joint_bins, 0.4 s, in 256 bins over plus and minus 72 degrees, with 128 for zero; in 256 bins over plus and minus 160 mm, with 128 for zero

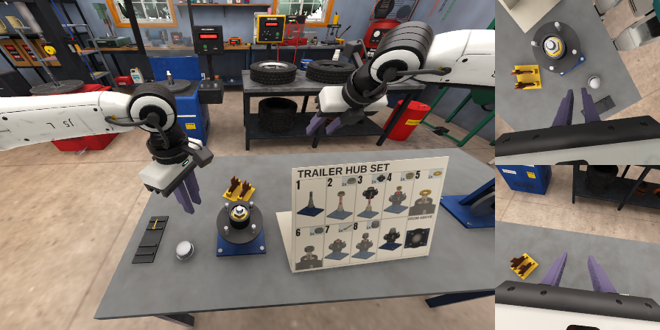R joints 124 49 -113 106 -98 67 58, 583 -241 1082, 57 0 -82, 0 -100 0, 50. L joints 101 37 -95 111 -81 88 -41, 410 128 972, 0 0 -100, -91 42 0, 20. Torso joints 362. Base. Camera 153 -4 1338, 74 -3 -67, -5 -100 0

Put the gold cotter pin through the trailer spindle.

128 128 128 128 128 128 128 100 126 142 121 132 122 123 175 39 128 128 128 128
